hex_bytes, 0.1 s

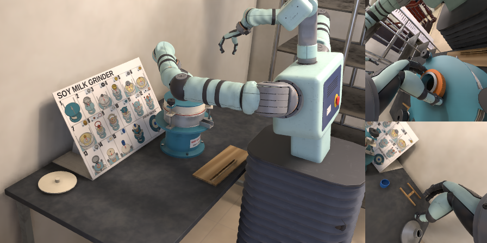R 246 639 1967, 0 100 0, -93 0 38, 39, tips 12 13 104, 20 65 105, 5 65 106. L 47 721 1640, 0 100 0, -95 0 -32, 68, tips 15 3 105, 20 -77 106, 5 -78 105. Base. Camera 978, 2 46 89, 100 -5 0

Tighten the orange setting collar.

8047FF7FD80080080082A8008008008008008008008008008008008007FA7FA7FA22B7FC80D7FD8017F38008007F3801800800800
